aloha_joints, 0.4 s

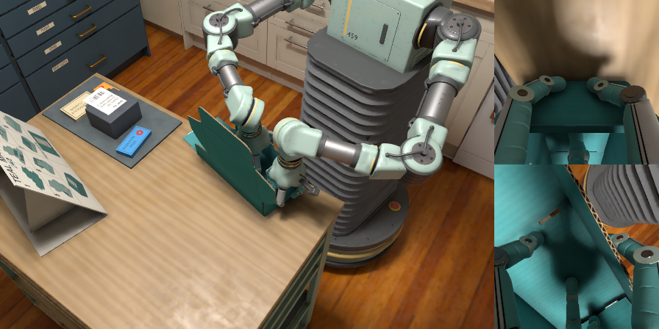R joints 84 14 -96 80 -121 113 95, 482 -54 27, -24 -9 -97, -41 91 2, 79, tips 0 -54 146, 38 18 147, -43 16 145. L joints 73 24 -76 89 -143 115 50, 530 97 29, 0 -5 -100, 90 44 -2, 42, tips 0 24 148, 22 -12 148, -32 -19 147. Torso joints 315. Base. Camera 1103 551 1031, -44 -46 -77, -71 70 -1
[1.266, 0.419, -1.318, 1.553, -2.499, 2.014, 0.876, 0.30, 0.000, 0.024, 0.148, 0.022, -0.012, 0.148, -0.032, -0.019, 0.147, 1.465, 0.240, -1.671, 1.393, -2.110, 1.964, 1.655, 0.56, 0.000, -0.054, 0.146, 0.038, 0.018, 0.147, -0.043, 0.016, 0.145, 0.315, 0.000, 0.000, 0.000]

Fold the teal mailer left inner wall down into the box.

[1.276, 0.425, -1.317, 1.558, -2.491, 2.023, 0.870, 0.00, 0.000, -0.005, 0.130, -0.014, 0.008, 0.122, 0.006, 0.003, 0.126, 1.456, 0.221, -1.696, 1.351, -2.103, 1.977, 1.625, 0.45, 0.000, -0.054, 0.146, 0.022, 0.012, 0.143, -0.043, 0.021, 0.148, 0.315, 0.000, 0.000, 0.000]
